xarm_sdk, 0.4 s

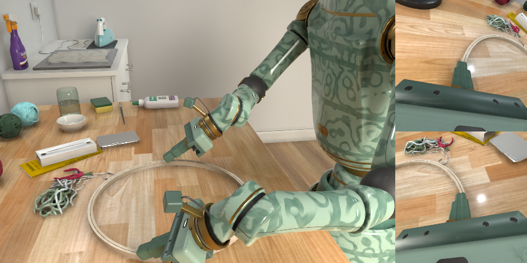R 615 59 27, 80 -5 -60, -2 -100 5, 0. L 674 398 26, 75 -34 -57, -32 -94 14, 0. Camera 648 854 447, -13 -91 -40, -99 14 0
right.set_servo_cartesian([614.5, 59.2, 26.8, 174.8, -53.2, 3.1])
right.set_gripper_position(0)
left.set_servo_cartesian([673.7, 398.0, 26.4, 166.2, -54.2, -7.7])
left.set_gripper_position(0)

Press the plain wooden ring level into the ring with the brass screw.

right.set_servo_cartesian([606.8, 52.9, 56.6, 176.2, -53.6, 2.0])
left.set_servo_cartesian([673.9, 398.2, 32.5, 166.0, -53.8, -7.7])
